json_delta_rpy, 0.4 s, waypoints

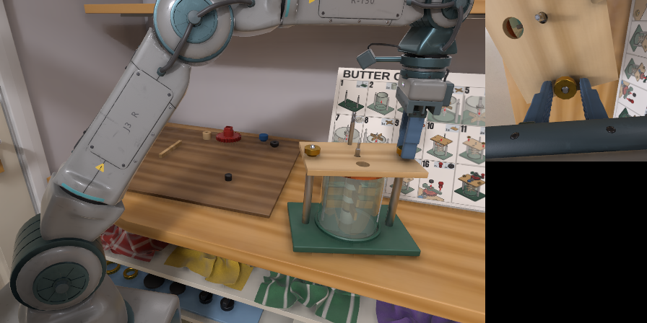R 309 -513 178, -1 -1 -100, 100 -8 -1, 33. Base. Camera -259 -333 390, 89 17 -42, 19 -98 0

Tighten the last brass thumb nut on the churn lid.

{"arm": {"position": {"x": 0.2, "y": 0.7, "z": 0.0}, "rotation": {"roll": -0.2, "pitch": -0.2, "yaw": -29.2}, "grip": 0.17}}
